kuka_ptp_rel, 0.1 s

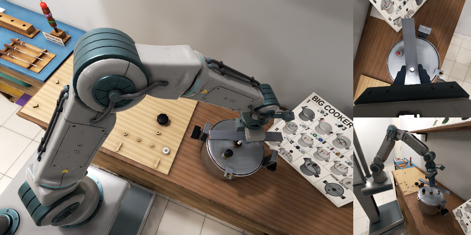R joints 25 30 -30 94 14 44 9, 446 -444 1036, 11 -26 -96, -92 -38 0, 32. Torso joints 533. Base. Camera 100 -247 1626, 46 7 -88, 36 -93 11

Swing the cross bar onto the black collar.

PTP_REL {A1 0.05, A2 0.26, A3 0.05, A4 -0.24, A5 0.09, A6 0.03, A7 0.01}
GRIP(0.1)
